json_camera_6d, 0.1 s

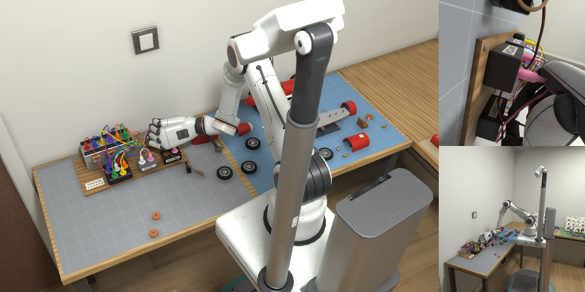R -242 -52 1724, -68 -21 71, -70 47 -54, 0, tips 21 52 155, 26 76 158, 10 64 89, -15 61 79, -31 59 72. Base. Camera 1269, -1 -69 -73
{"arm": {"position": [-0.242, -0.052, 1.724], "rotation": [0.215, 0.860, 0.463, -0.704, 0.465, -0.537], "gripper": 0.000, "thumb": [0.021, 0.052, 0.155], "index": [0.026, 0.076, 0.158], "middle": [0.010, 0.064, 0.089], "ring": [-0.015, 0.061, 0.079], "little": [-0.031, 0.059, 0.072]}, "base": [0.000, 0.000, 0.000]}

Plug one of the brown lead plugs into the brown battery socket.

{"arm": {"position": [-0.242, -0.048, 1.727], "rotation": [0.201, 0.858, 0.472, -0.702, 0.463, -0.541], "gripper": 0.001, "thumb": [0.029, 0.077, 0.141], "index": [0.032, 0.052, 0.141], "middle": [0.009, 0.064, 0.089], "ring": [-0.015, 0.061, 0.079], "little": [-0.030, 0.059, 0.072]}, "base": [0.000, 0.000, 0.000]}
